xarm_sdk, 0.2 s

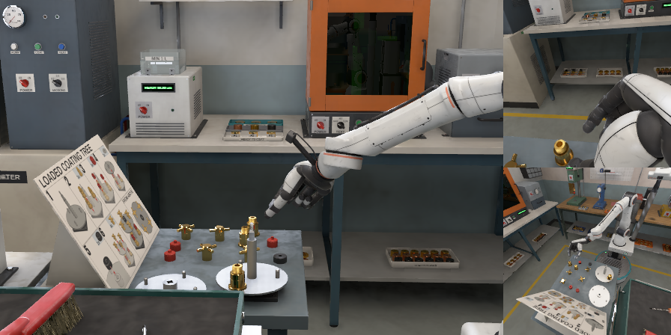R 606 -362 81, 63 -9 -77, -14 -99 0, 26, tips 21 33 177, 22 100 179, 9 62 105, -14 57 94, -30 56 84. Base. Camera 567 1136 588, 6 -96 -26, -100 -6 0
arm.set_servo_cartesian([606.1, -361.6, 81.3, 179.7, -39.7, -7.8])
arm.set_gripper_position(163)
arm.move_thumb(21.3, 33.5, 176.7)
arm.move_index(21.6, 100.2, 178.6)
arm.move_middle(9.1, 61.7, 105.2)
arm.move_ring(-14.0, 57.1, 93.8)
arm.move_little(-30.1, 55.7, 84.3)
base.move(0.0, 0.0, 0.0)

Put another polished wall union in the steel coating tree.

arm.set_servo_cartesian([617.2, -364.9, 71.7, 179.8, -39.7, -7.8])
arm.set_gripper_position(159)
arm.move_thumb(21.2, 33.6, 176.7)
arm.move_index(21.6, 99.4, 178.5)
arm.move_middle(9.1, 61.9, 105.3)
arm.move_ring(-14.1, 56.9, 93.2)
arm.move_little(-29.9, 55.9, 83.9)
base.move(0.1, -0.1, 0.0)
